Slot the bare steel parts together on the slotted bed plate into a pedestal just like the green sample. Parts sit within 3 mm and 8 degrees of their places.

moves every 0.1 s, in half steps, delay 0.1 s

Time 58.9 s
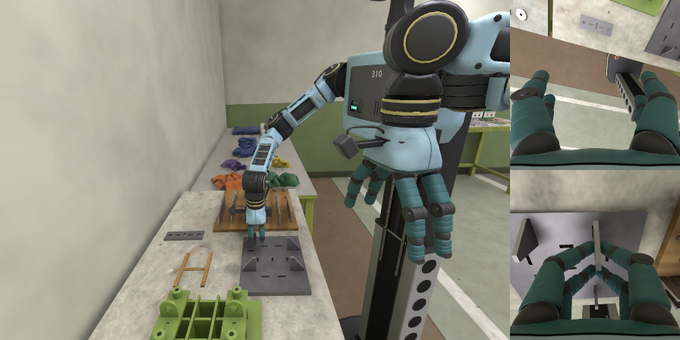C520 R498632436500600506501494600000t519495630i519510630m481505630r481496630e523547499 L545547326500600500477500597112t519566631i519434631m481434631r481566631e620503310

R502514502
R502514502
R502514502
R502514502
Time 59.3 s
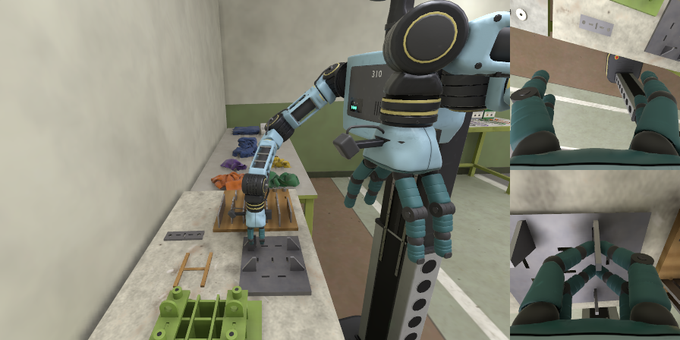C520 R498634436500600506501494600000t519495630i519510630m481505630r481496630e523548498 L545547326500600500477500597112t519566631i519434631m481434631r481566631e620503310

R502514504
R502514504
R502510504
hold
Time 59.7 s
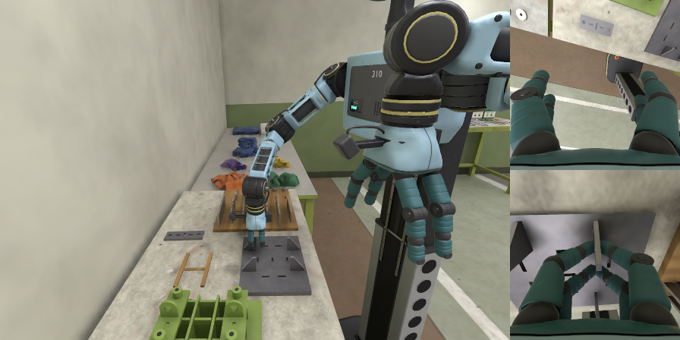C520 R498637436500600506501494600000t519495630i519510630m481505630r481496630e524549497 L545547326500600500477500597112t519566631i519434631m481434631r481566631e620503310

R500502502
hold
hold
hold
R500498502
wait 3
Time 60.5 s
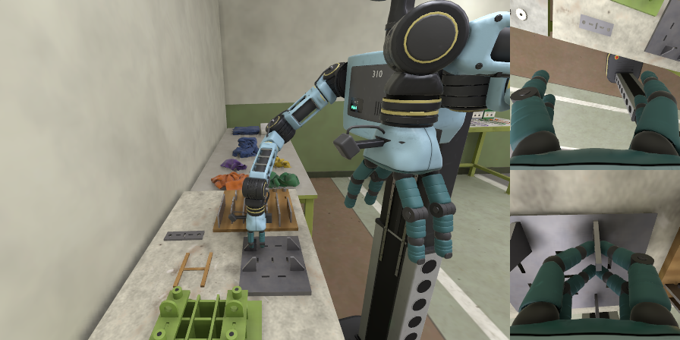C520 R498637436500600506501494600000t519495630i519510630m481505630r481496630e524549496 L545547326500600500477500597112t519566631i519434631m481434631r481566631e620503310

R502500502t500519489i500466476m500470478r500530478
Rt500508496i500484492m500486492r500514492
R502502504t500499500i500501500m500501500r500499500
Rt500497500i500503500m500503500r500497500
Rt500496500i500505500m500504500r500496500
Rt500490500i500509500m500508500r500491500
